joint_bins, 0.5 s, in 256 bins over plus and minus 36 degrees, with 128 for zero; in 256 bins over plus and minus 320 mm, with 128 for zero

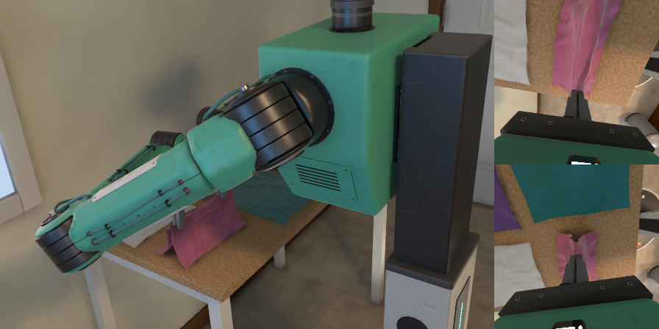R joints 56 31 -78 110 61 -94 -15, 481 -87 101, 0 0 -100, -100 0 0, 2. L joints 57 31 -79 111 60 -94 -14, 480 86 100, 1 1 -100, -100 -1 -1, 2. Torso joints 727. Base. Camera -359 859 779, 56 -71 -43, -81 -59 -8

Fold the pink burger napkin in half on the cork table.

141 123 137 115 142 120 118 5 141 124 138 115 142 120 117 6 128 128 128 128
